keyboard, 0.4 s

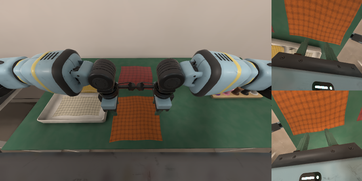R 97 389 203, -1 100 1, -2 -1 100, 50. L -96 390 201, 0 100 0, 1 0 -100, 50. Base. Head 0 52. Camera 480, 0 79 62, 100 0 0

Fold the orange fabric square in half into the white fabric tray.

R> d2 f47 q1 L> d3 f46 s3
